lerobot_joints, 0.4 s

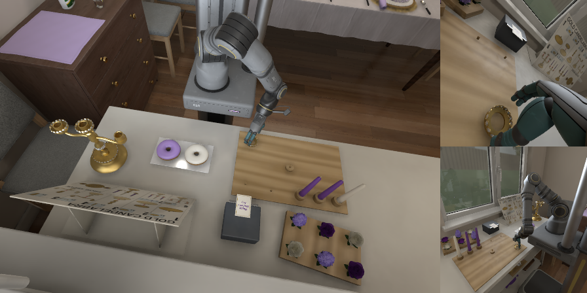R joints -18 46 52 137 -87 72 169, 240 211 829, 0 0 -100, 86 -50 0, 64, tips 13 1 105, 18 78 106, 3 78 105. Torso joints 576. Base. Camera 775 108 1597, -52 -3 -86, -15 99 5
{"j1.pos": -17.5, "j2.pos": 46.5, "j3.pos": 52.5, "j4.pos": 137.0, "j5.pos": -87.1, "j6.pos": 72.1, "j7.pos": 169.1, "grip.pos": 80, "thumb_x.pos": 12.8, "thumb_y.pos": 0.8, "thumb_z.pos": 104.8, "index_x.pos": 17.7, "index_y.pos": 78.0, "index_z.pos": 105.8, "middle_x.pos": 3.5, "middle_y.pos": 77.8, "middle_z.pos": 105.3, "t1.pos": 576.4, "forward.pos": 0.0, "left.pos": 0.0, "turn_left.pos": 0.0}

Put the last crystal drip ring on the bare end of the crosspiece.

{"j1.pos": -22.4, "j2.pos": 49.6, "j3.pos": 47.0, "j4.pos": 135.1, "j5.pos": -88.8, "j6.pos": 71.1, "j7.pos": 172.0, "grip.pos": 74, "thumb_x.pos": 12.8, "thumb_y.pos": 1.8, "thumb_z.pos": 104.8, "index_x.pos": 17.7, "index_y.pos": 78.2, "index_z.pos": 104.8, "middle_x.pos": 3.5, "middle_y.pos": 76.8, "middle_z.pos": 105.4, "t1.pos": 576.4, "forward.pos": -0.1, "left.pos": 0.1, "turn_left.pos": 0.0}
